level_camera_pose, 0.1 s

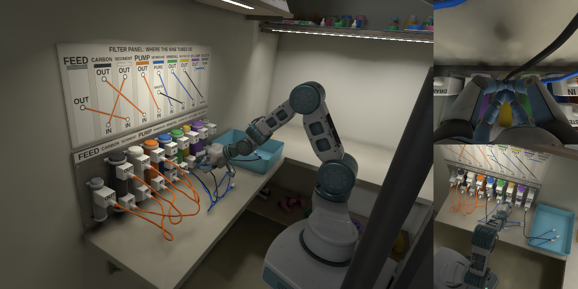R -35 533 1012, -71 56 42, -70 -58 -41, 3, tips 0 -15 156, 15 0 156, 0 8 153, -8 0 153. Base. Camera 1472, 3 40 92, 100 -8 0
R491633503429556542430442459003t500500500i500500500m500500500r500500500 B500500500

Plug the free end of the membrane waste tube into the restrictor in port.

R488632504430558541429443459000t500535473i452500455m500460461r540500460
